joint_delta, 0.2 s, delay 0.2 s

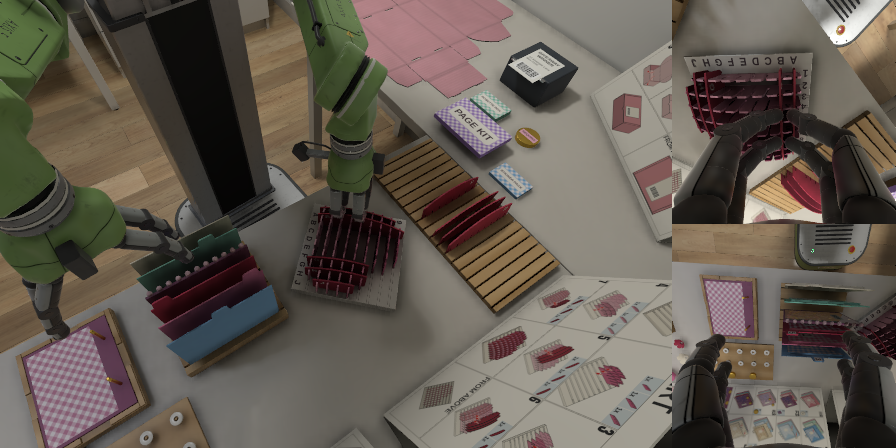R joints 19 -26 87 47 127 139 18, 453 -324 229, 0 0 -100, 0 100 0, 126, tips 18 -74 147, 18 74 147, -18 74 147, -18 -74 147. L joints -26 -16 66 38 28 -103 6, 473 24 86, 9 4 -100, -61 80 -2, 3, tips 18 10 146, 18 -9 146, -18 -9 146, -18 9 146. Torso joints 835. Base. Camera 737 -251 654, -38 35 -86, 62 78 4

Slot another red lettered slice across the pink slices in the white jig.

R500501500500500500500500 L590477504558540469135497t500500500i500501500m500501500r500499500
